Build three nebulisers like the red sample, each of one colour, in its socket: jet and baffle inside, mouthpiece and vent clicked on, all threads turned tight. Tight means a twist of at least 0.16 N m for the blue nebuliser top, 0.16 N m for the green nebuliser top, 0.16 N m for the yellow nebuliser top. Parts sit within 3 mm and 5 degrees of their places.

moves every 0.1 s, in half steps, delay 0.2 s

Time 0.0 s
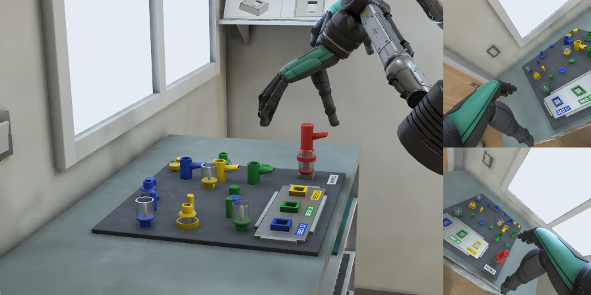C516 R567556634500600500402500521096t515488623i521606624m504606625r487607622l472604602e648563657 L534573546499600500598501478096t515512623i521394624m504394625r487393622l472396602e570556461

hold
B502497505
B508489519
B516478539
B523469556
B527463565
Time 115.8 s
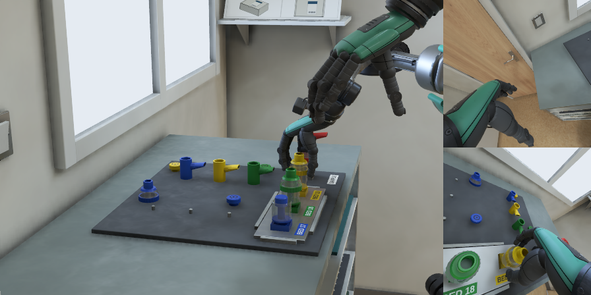C516 R542619615500600500427500569055t515512624i524582625m507581625r490540563l479539557e599566676 L546554482500600500599500511096t515512623i521394624m504394625r487393622l472396602e615557433

R502498500500384500500r500500502
R500500502498388500500
R500500502498394500500t500503500i500497500m500497500
R498498502498408502500t500506500i500495500m500495500
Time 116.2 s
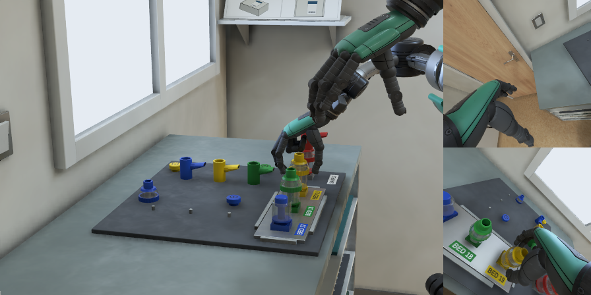C516 R542619614501600501400501498055t515512624i523582625m507582625r490540566l478539559e620569683 L546554482500600500599500511096t515512623i521394624m504394625r487393622l472396602e615557433

R498498500498424502500m500495500
R498498502496456502500t500504500i500495500m500495500
R498498500498482500500t500504500i500495500m500495500
Ri500495500m500495500
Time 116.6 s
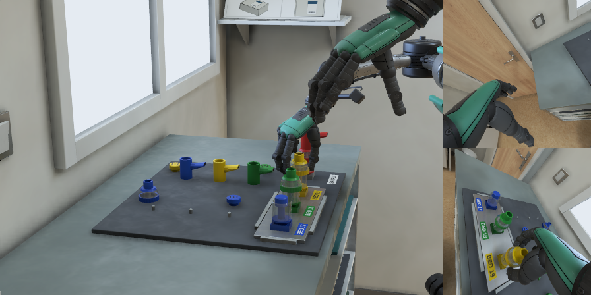C516 R542619615500600500419500441044t515517624i523577625m506576625r490540566l478539559e626569684 L546554482500600500599500511096t515512623i521394624m504394625r487393622l472396602e615557433

Rt501500500i501500500m500499500
Rt501506499i500498499m500498499r500500499
Rt501512498i499495499m500496498r500500497l500500497
Rt501516498i499493499m500493498l501500497
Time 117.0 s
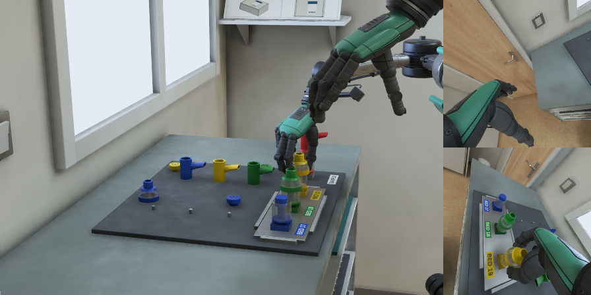C516 R542618615500600500420500440042t515517624i524574626m506574626r490540566l478539559e625569684 L546554482500600500599500511096t515512623i521394624m504394625r487393622l472396602e615557433

Rt500514498r500500497
Rt500515498i499492499m500492498r500500497l501501498
R502500500500514500500l501501498
R502502502500540500500r500500497l500500498
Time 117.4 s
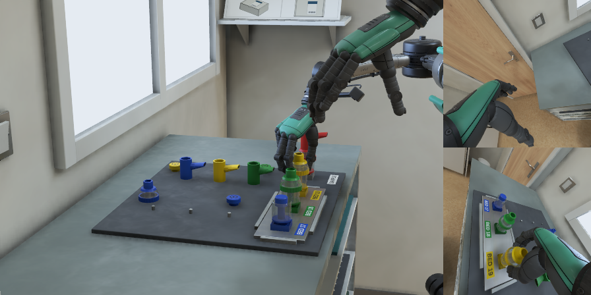C516 R542619615500600500420500440039t515519624i524574625m507573625r490540562l479539556e625569684 L546554482500600500599500511096t515512623i521394624m504394625r487393622l472396602e615557433

R502502500500568500500t501515497r500500497l500500498
R502502500500588500500
R502502500500602500500t502515497r499501497l500501498
R500502500502612500500e407488484
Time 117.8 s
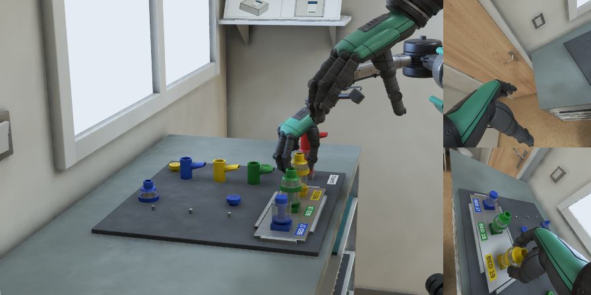C516 R542619615501600500405500468039t514519624i524574625m507573625r491540559l479540553e624569684 L546554482500600500599500511096t515512623i521394624m504394625r487393622l472396602e615557433

R500502500502616500500
R500500498502616500500m499492498r500501499l500501499e370478456
R502502500502610500500t501509499i500495499m500495499
R500500500502594498500t500501500i500499500m500499500r500500501l500500501
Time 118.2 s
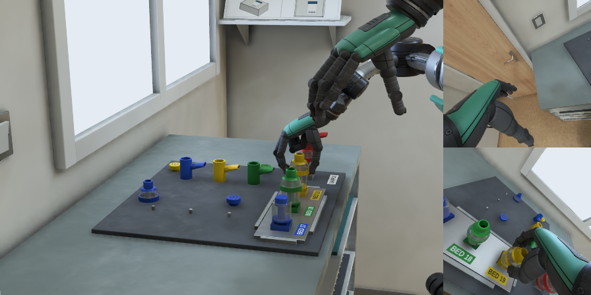C516 R542619615500600499409500542039t514519624i524574625m507573625r490541557l478541552e604567679 L546554482500600500599500511096t515512623i521394624m504394625r487393622l472396602e615556433

R500500500502570498500t500499500i500501500m500501500r500499501l500499501
R502502500502538498500t500499500i500502500m500502500
Rt501499500i500502500m500502500
R502500500t501498500i500503500m500502500
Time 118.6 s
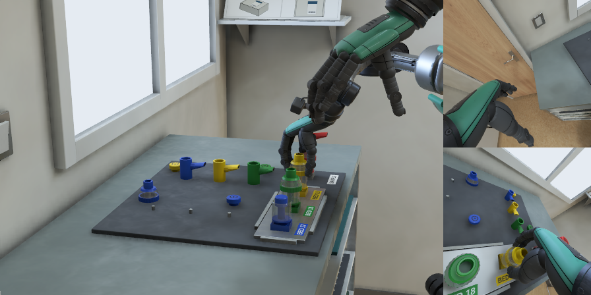C516 R542619615500600500448500586043t513517624i524575626m507575625r490541558l478541552e590565671 L546554482500600500599500511096t515512623i521394624m504394625r487393622l472396602e615557433

Rt501494500i500506500m500506500r500500502l501500502
Rr500500504l501499504
hold
R500498500500498500500t500499500r500500502l500500503
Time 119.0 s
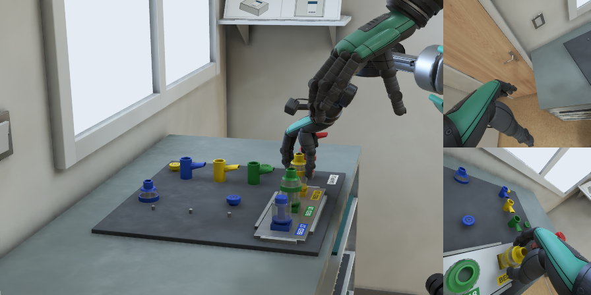C516 R542619615500600500449500586051t514514624i524580626m507579625r490541559l478541553e589565671 L546554482500600500599500511096t515512623i521394624m504394625r487393622l472396602e615557433

R500498500500478500500r500500502l500500503
R500498500500452500500r500500502l500500502
R500498500498422500500r500500502
R500498500498400500500r500500502l500500501
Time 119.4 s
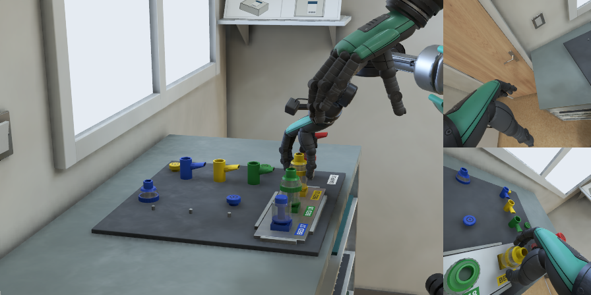C516 R542619615500600500441500581055t515511624i524582625m507582625r490541563l478540558e593565673 L546554482500600500599500511096t515512623i521394624m504394625r487393622l472396602e615557433

R502498502500386500500r500500502
R502500502500384500500r500500502
R502500502498386502500l501499501
R500500500498390502500t500501500i500499500m500499500
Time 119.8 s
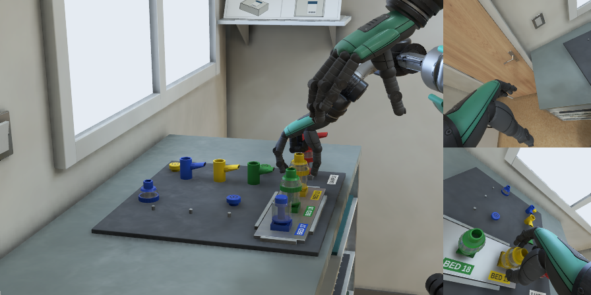C516 R542619615501600501401501516055t515512624i524582625m507582625r490540565l478540559e614568682 L546554482500600500599500511096t515512623i521394624m504394625r487393622l472396602e615557433

R498498502498402502500t500505500i500495500m500495500
R498498502498418500500
R498498500498444500500t500505500i500495500m500495500
R500498500498472500500t500504500i500495500m500495500
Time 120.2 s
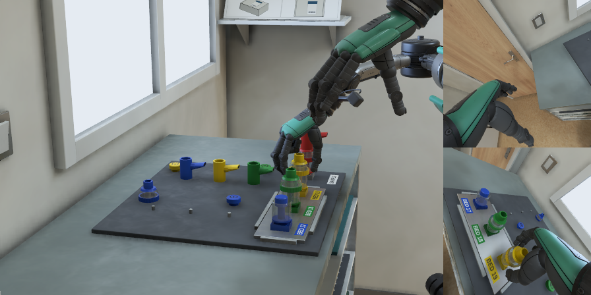C516 R542619615500600501410500456050t515514624i524579626m507579625r490540566l479539560e626569684 L546554482500600500599500511096t515512623i521394624m504394625r487393622l472396602e615557433

R500498500t500504500i500495500m500495500
Rt500504500i500494500m500495500
Rt501503499i499498499m500498499
Rt501509498i499496499m500497498r500500498l500500498
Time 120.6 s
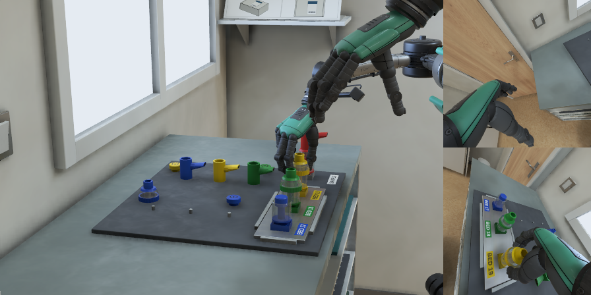C516 R542619615500600500420500440041t515517625i524574626m507574626r490540566l479539560e626569684 L546554482500600500599500511096t515512623i521394624m504394625r487393622l472396602e615557433

Rt502515497i499494499m499494498r500500497
Rt501516497i499493499l501500497
Ri499492498m500492498r500500497
R500500500500506500500i499491498r500500497l501501497
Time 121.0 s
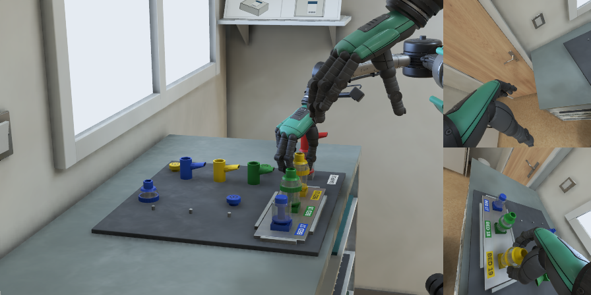C516 R542619615500600500420500440039t515519624i524574625m506573625r490540563l479539558e626569684 L546554482500600500599500511096t515512623i521394624m504394625r487393622l472396602e615557433

R500500500500528500500r500500497
R502502500500556500500i499492499r500500497l500500498
R502502498500582500500r500500497l500500498
R502502498500598500500
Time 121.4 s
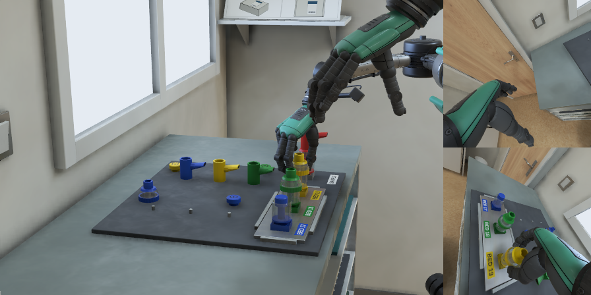C516 R542619615500600500413500450039t514519624i524573625m507573625r490540560l479540555e626569684 L546554482500600500599500511096t515512623i521394624m504394625r487393622l472396602e615557433

R500500498500608500500r500501498l500501498
R500500498502614500500e390488476
R500500498502618500500e371480462
R500500500502616500500t502512499i499493499m500494499l500501499
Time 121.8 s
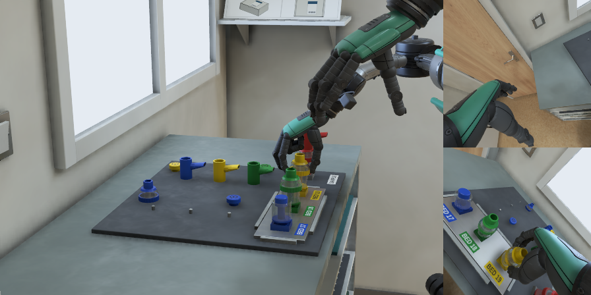C516 R542619615500600499401500515039t514519624i524573625m507573625r491541558l479540552e612568682 L546554482500600500599500511096t515512623i521394624m504394625r487393622l472396602e615557433

R500502500502602500500t501505500i500498500m500498500l500501500
R500500498502580498500t500499500i500501500m500501500l500500501
R502500500502548498500i500501500m500501500l500499501
R502500500500522498500t501498500i500502500m500502500
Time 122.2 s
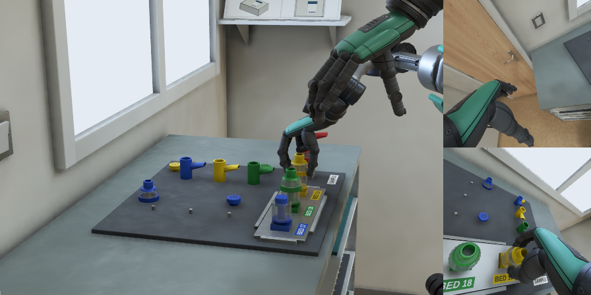C516 R542619615499600499437500577040t514518624i524574626m507574626r491541557l478541552e592566672 L546554482500600500599500511096t515512623i521394624m504394625r487393622l472396602e615557433

Rt501498500i500502500m500502500
R502500500t501495500i500506500m500505500r500500501
Ri500506500m500506500r500499502l500500503
Rr500499506
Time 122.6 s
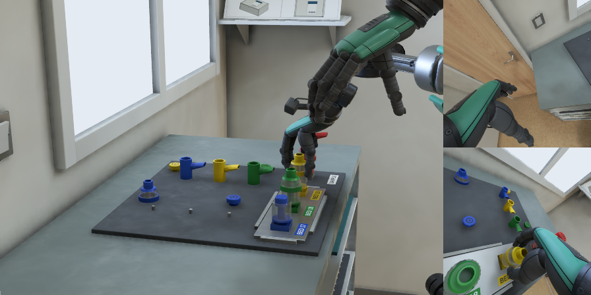C516 R542619615500600500449500586045t514516624i524576626m507576626r491541557l478540552e589566671 L546554482500600500599500511096t515512623i521394624m504394625r487393622l472396602e615557433

Rt501499500l500499502
R500500500500488500500r500500503l500500502
R500498502500462500500r500500502
R500498502500432500500i499500500r500500502l501500502
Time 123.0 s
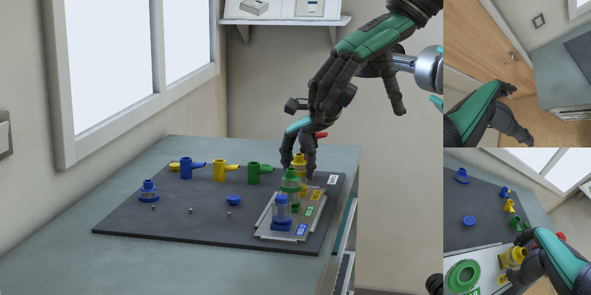C516 R542619615500600500449500586054t515512624i524581626m507582626r491540563l478540555e590566671 L546554482500600500599500511096t515512623i521394624m504394625r487393622l472396602e615557433

R502498502500408500500r499500503l501499503
R502500500500392500500
R502500500500384500500
R500500500500384500500
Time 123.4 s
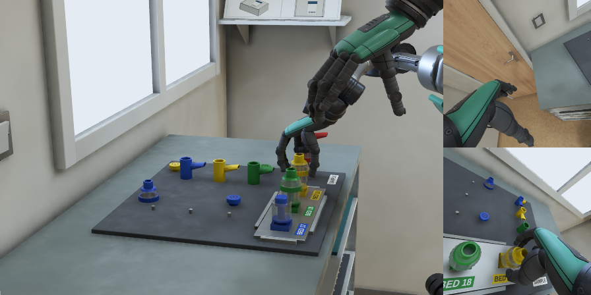C516 R542619615501600500414501552055t515512624i523581626m507582626r490540566l479539558e606567680 L546554482500600500599500511096t515512623i521394624m504394625r487393622l472396602e615557433

R500498502498388500500
R500498502498396502500t500504500i500496500m500496500
R500498502498412502500t500505500i500495500m500495500
R498498500498432502500t500505500i500495500m500495500
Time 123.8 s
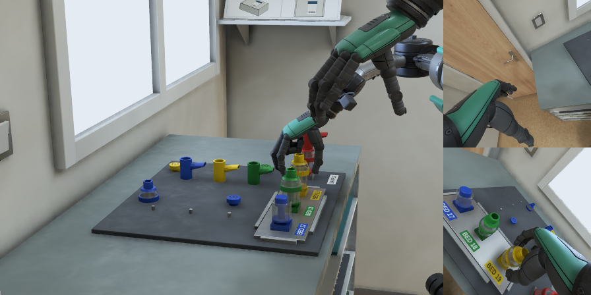C516 R542619615501600501403501476054t515512624i523581626m507582626r490540566l479539559e624569684 L546554482500600500599500511096t515512623i521394624m504394625r487393622l472396602e615557433

R498498500498462500500t500504500i500495500m500494500
R498500500498484500500t500504500i500495500m500494500
R500500500i500494500m500494500
Rt500502500i500498499m500499499
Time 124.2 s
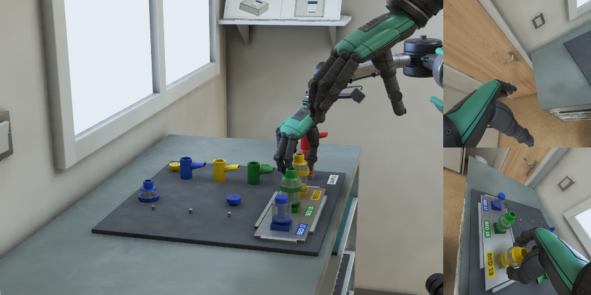C516 R542619615500600500420500441043t515517624i523575626m507575626r490540566l479539559e626569684 L546554482500600500599500511096t515512623i521394624m504394625r487393622l472396602e615557433

Rt500508499i500497499m499497499r500501498l500500499
Rt501514498i500495499m499495498r500500497l501500497
Rt501516497i499493499m500494498
Rt501516497i499491499m500492498r500500497l501501497
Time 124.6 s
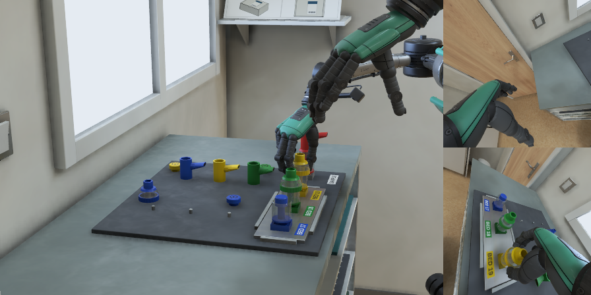C516 R542619615500600500420500440040t515518624i524574625m506573625r490540565l479539558e626569684 L546554482500600500599500511096t515512623i521394624m504394625r487393622l472396602e615557433

R500500500500502500500r500500497
R500500500500520500500l500500498
R502500498500546500500i499491498r500500497l500500498
R502502498502574500500
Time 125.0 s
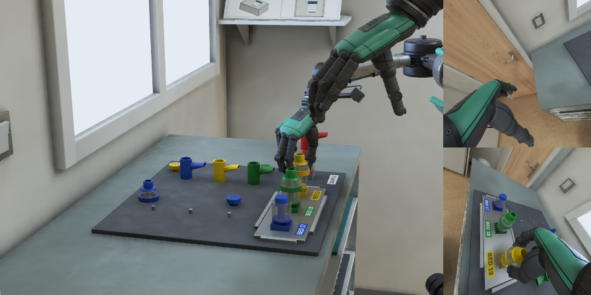C516 R542619615500600500419500441039t515519624i524574626m506573625r490540562l479540555e626569684 L546554482500600500599500511096t515512623i521394624m504394625r487393622l472396602e615557433

R502502498502592500500t502515497r500501497l500501498
R500502500500604500500
R500500500500612500500
R500500500500616500500t503515498r500501498l500501499
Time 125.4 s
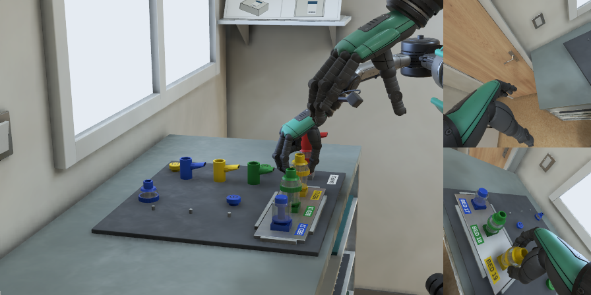C516 R542619615500600500400500498039t514519624i524573625m506573625r490541558l478541552e620569683 L546554482500600500599500511096t515512623i521394624m504394625r487393622l472396602e615557433

R500500498502618500500e368494454
R500500498502608500500t502508499i499496499m500496499r500500499
R500500500502590500500t500500499i500501500m500501500r500499501l500499501
R502500500502562498500t500499500
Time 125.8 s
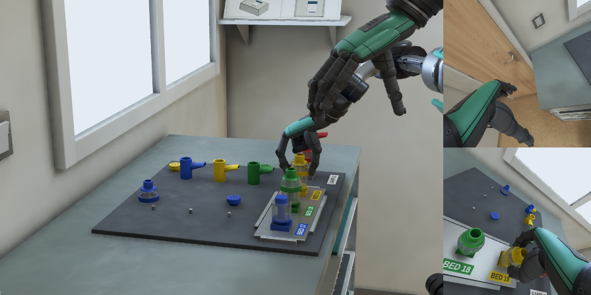C516 R542619615500600499422500562039t514519624i524573625m506573625r490541557l478542552e597568676 L546554483500600500599500511096t515512623i521394624m504394625r487393622l472396602e615557433

R502500500502530498500t500499500i500502500m500502500r500500501
Rt500499500i500502500m500502500
Rt500498500i500503500m500503500
Rt501494500i500506500m500507500r500500502l501500502
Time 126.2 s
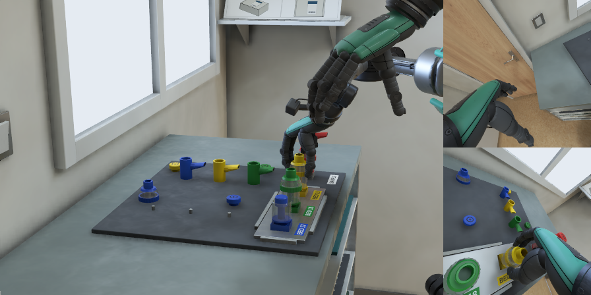C516 R542619615500600500449500586043t514517624i524575625m506575626r490541558l478540552e589568671 L546554482500600500599500511096t515512623i521394624m504394625r487393622l472396602e615557433

Rt501495500m500506500r500499504
Rt501497500l501498503
R500500500500496500500m500501500r500498503l501498503
R500498500500474500500r500500502l501498503
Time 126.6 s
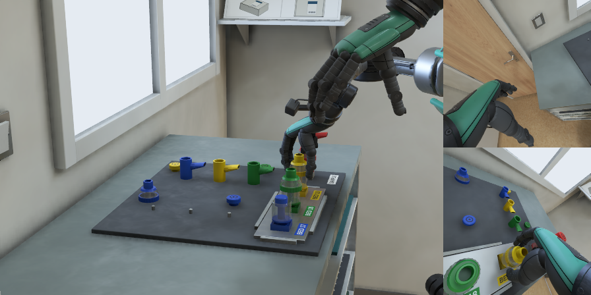C516 R542619615500600500449500586054t514512624i524581625m506582626r490540561l479540554e589568671 L546554482500600500599500511096t515512623i521394624m504394625r487393622l472396602e615557433

R500498500500446500500r500500502l500500502
R500498502500418500500
R500500502498398500500r500500502l500500501
R502498502498386500500l500500501
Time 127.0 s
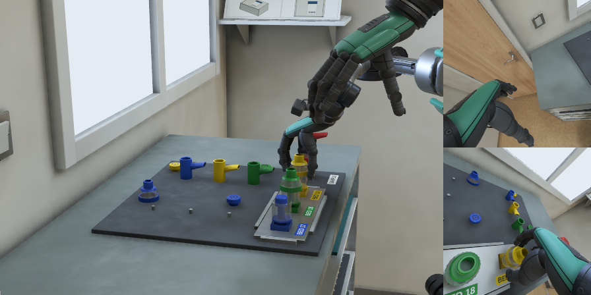C516 R542619615500600500430500571055t515511624i524581625m506582626r490539564l479538558e597568676 L546554482500600500599500511096t515512623i521394624m504394625r487393622l472396602e615557433

R502498500500384500500r500501501l500500501
R502498500500386500500r500501501l500501501
R500500500498392500500t500502500i500498500m500498500
R498498502498404502500t500505500i500495500m500495500
